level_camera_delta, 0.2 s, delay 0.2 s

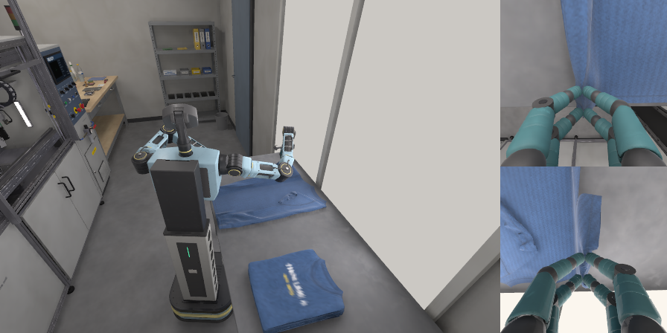R 243 830 1304, 0 100 0, -27 0 96, 0, tips 18 -6 132, 19 10 132, -19 6 133, -19 -9 132. L -227 935 1152, 0 100 0, 26 0 -96, 0, tips 19 5 132, 19 -10 132, -19 -8 132, -19 7 132. Base. Camera 1810, 0 56 83, 100 -1 0

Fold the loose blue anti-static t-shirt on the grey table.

R500500500500500500500t500531478i500458467m500458464r500542466 L500499500t500470479i500543465m500543465r500460467 B500500500
